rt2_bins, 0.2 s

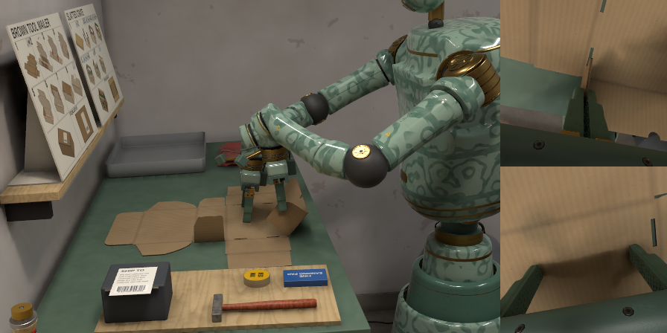R 569 -50 16, 15 -1 -99, -2 -100 0, 109. L 487 123 85, -10 1 -100, -3 -100 -1, 3. Base. Camera 629 1681 641, -4 -96 -28, -100 6 -5

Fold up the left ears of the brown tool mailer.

0 128 128 128 128 128 128 0 127 128 128 127 127 128 246 128 128 128
